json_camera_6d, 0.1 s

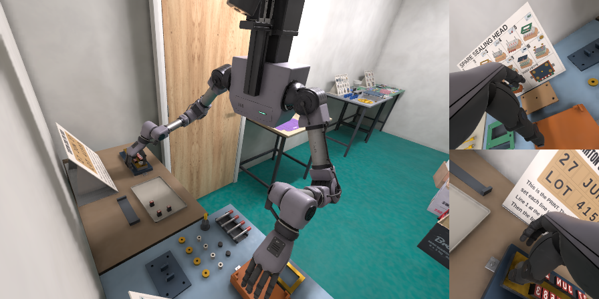R -499 88 1217, -8 86 51, -77 27 -58, 58, tips 16 6 124, 23 79 125, 5 79 126, -11 40 66, -27 38 60. L 100 345 606, -8 86 51, 69 -32 65, 96, tips 15 12 123, 26 -105 124, 5 -106 125, -16 -106 122, -40 -102 103. Base. Camera 795, 8 -86 -51
{"right": {"position": [-0.499, 0.088, 1.217], "rotation": [0.637, 0.435, -0.636, -0.767, 0.273, -0.581], "gripper": 0.058, "thumb": [0.016, 0.006, 0.124], "index": [0.023, 0.079, 0.125], "middle": [0.005, 0.079, 0.126], "ring": [-0.011, 0.040, 0.066], "little": [-0.027, 0.038, 0.060]}, "left": {"position": [0.100, 0.345, 0.606], "rotation": [-0.723, -0.401, 0.563, 0.686, -0.323, 0.652], "gripper": 0.096, "thumb": [0.015, 0.012, 0.123], "index": [0.026, -0.105, 0.124], "middle": [0.005, -0.106, 0.125], "ring": [-0.016, -0.106, 0.122], "little": [-0.040, -0.102, 0.103]}, "base": [0.000, 0.000, 0.000]}

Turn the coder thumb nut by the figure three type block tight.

{"right": {"position": [-0.510, 0.090, 1.211], "rotation": [0.638, 0.436, -0.635, -0.766, 0.273, -0.582], "gripper": 0.044, "thumb": [0.017, 0.014, 0.124], "index": [0.023, 0.079, 0.125], "middle": [0.005, 0.079, 0.126], "ring": [-0.011, 0.040, 0.066], "little": [-0.027, 0.038, 0.060]}, "left": {"position": [0.100, 0.345, 0.606], "rotation": [-0.723, -0.402, 0.562, 0.686, -0.322, 0.652], "gripper": 0.096, "thumb": [0.015, 0.012, 0.123], "index": [0.026, -0.105, 0.124], "middle": [0.005, -0.106, 0.125], "ring": [-0.016, -0.106, 0.122], "little": [-0.040, -0.102, 0.103]}, "base": [0.000, 0.000, 0.000]}
